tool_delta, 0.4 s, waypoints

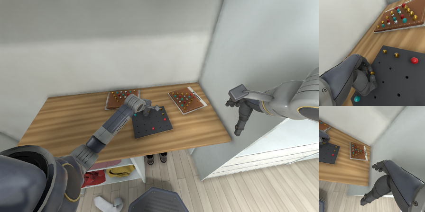R 247 323 236, 0 100 0, 18 0 98, 96, tips 15 -12 123, 21 106 124, 4 106 125, -13 107 122, -28 104 102. L -74 609 479, 0 100 1, -24 1 -97, 3, tips 17 -33 106, 18 -58 107, 7 -44 74, -10 -40 66, -21 -39 60. Base. Camera 620, 0 75 66, 100 0 0

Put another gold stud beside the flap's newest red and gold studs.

R500500500500500500500 L495496475500500499497t501491495i501508495m500500495r500500495l501499495 B500500500
